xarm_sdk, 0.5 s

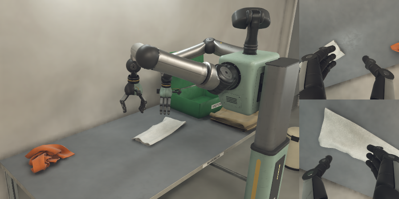R 548 40 131, 0 0 -100, -63 78 0, 89, tips 0 -54 145, 23 53 147, 0 53 147, -23 53 147. L 470 385 244, 0 1 -100, 50 87 1, 69, tips 0 44 145, 23 -42 146, 0 -42 147, -23 -42 147. Base. Camera -591 1358 814, 66 -68 -34, -71 -70 2
right.set_servo_cartesian([547.6, 39.8, 131.3, 180.0, 0.2, -141.0])
right.set_gripper_position(602)
right.move_thumb(0.0, -54.2, 145.3)
right.move_index(23.0, 52.8, 146.8)
right.move_middle(0.0, 52.9, 146.9)
right.move_ring(-23.0, 52.6, 146.9)
left.set_servo_cartesian([470.3, 385.2, 244.1, 179.2, -0.2, 150.3])
left.set_gripper_position(464)
left.move_thumb(0.0, 44.2, 144.9)
left.move_index(23.0, -42.5, 146.4)
left.move_middle(0.0, -42.3, 146.7)
left.move_ring(-23.0, -42.4, 146.9)
base.move(0.0, 0.0, 0.0)

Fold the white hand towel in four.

right.set_servo_cartesian([541.4, 58.1, 115.7, 179.6, 0.3, -151.2])
right.set_gripper_position(609)
right.move_thumb(0.0, -54.9, 145.3)
right.move_index(23.0, 53.3, 146.8)
right.move_middle(0.0, 53.3, 146.8)
right.move_ring(-23.0, 53.1, 146.9)
left.set_servo_cartesian([470.3, 384.9, 244.0, 179.2, -0.1, 150.3])
left.set_gripper_position(470)
left.move_thumb(0.0, 44.7, 145.0)
left.move_index(23.0, -42.9, 146.4)
left.move_middle(0.0, -42.2, 146.7)
left.move_ring(-23.0, -42.8, 146.9)
base.move(0.0, 0.1, 0.0)
